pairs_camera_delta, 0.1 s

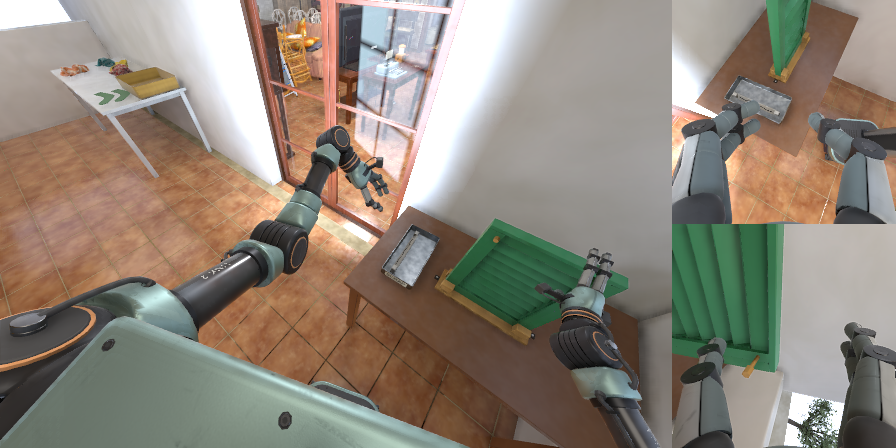R 616 133 570, 64 -44 63, 5 -79 -61, 126, tips 0 -75 146, 12 74 146, -12 73 147. L 143 -79 713, 64 59 49, -25 76 -59, 54, tips 0 36 145, 12 -35 146, -12 -35 146. Base. Head 17 50. Camera 980, 0 -64 -77

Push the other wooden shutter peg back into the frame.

R: position x=+37 y=+22 z=-22 rotation rx=-4.5 ry=+4.1 rz=-2.8 thumb thumb_x=+0 thumb_y=+0 thumb_z=+0 index index_x=+0 index_y=+0 index_z=+0 middle middle_x=+0 middle_y=+1 middle_z=+0 | L: position x=+0 y=+1 z=-1 rotation rx=-0.1 ry=+0.0 rz=+0.0 grip=+1 thumb thumb_x=+0 thumb_y=+0 thumb_z=+0 index index_x=+0 index_y=+0 index_z=+0 middle middle_x=+0 middle_y=+0 middle_z=+0 | base forward=+0 left=+0 turn_left=+0.0
